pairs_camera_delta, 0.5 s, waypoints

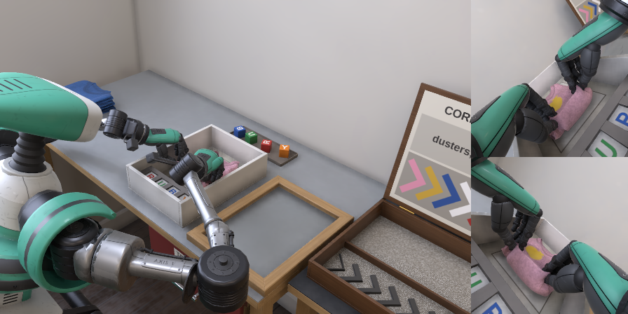R -89 54 1384, 3 57 82, 34 -78 53, 0, tips 11 43 124, 22 54 127, 4 49 126, -13 47 121, -28 49 109. L -156 18 1432, 35 76 55, -88 47 -9, 0, tips 16 -37 123, 22 -51 126, 3 -47 125, -13 -47 122, -28 -49 109. Base. Camera 873, 2 -83 -56

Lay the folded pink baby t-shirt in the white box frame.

R: position x=-7 y=+11 z=-2 rotation rx=-2.8 ry=-1.0 rz=+0.5 thumb thumb_x=+6 thumb_y=+18 thumb_z=-7 index index_x=-2 index_y=-16 index_z=-6 middle middle_x=+1 middle_y=-6 middle_z=-3 ring ring_x=+0 ring_y=+1 ring_z=+0 | L: position x=-6 y=+12 z=-1 rotation rx=-1.1 ry=-1.5 rz=+2.5 grip=+1 thumb thumb_x=+5 thumb_y=-36 thumb_z=-19 index index_x=-4 index_y=+25 index_z=-13 middle middle_x=+2 middle_y=+12 middle_z=-7 ring ring_x=+0 ring_y=-1 ring_z=+0 little little_x=+0 little_y=+0 little_z=+0 | base forward=+0 left=+0 turn_left=+0.0
